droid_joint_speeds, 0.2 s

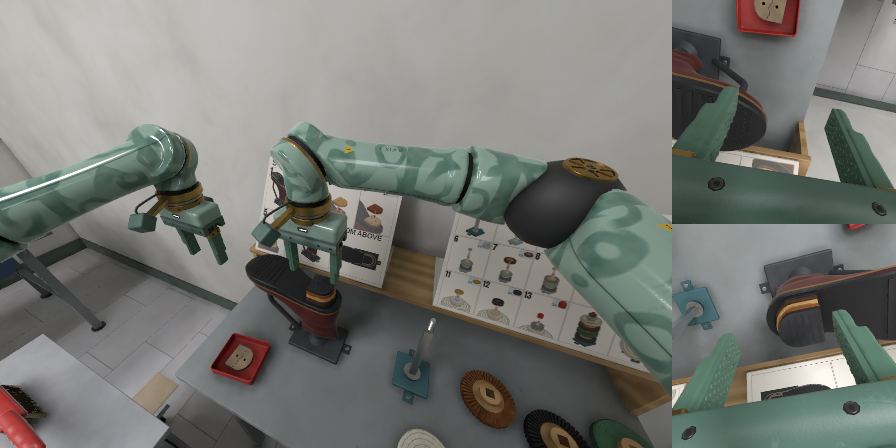R joints 106 1 -89 80 -117 113 -117, 441 61 339, 0 0 -100, 35 94 0, 74. L joints 94 53 -76 97 137 -128 70, 489 295 328, 1 -1 -100, 34 94 -1, 70. Torso joints 369. Base. Head 3 34. Camera 144 5 645, 83 4 -56, 5 -100 0

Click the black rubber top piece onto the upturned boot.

done
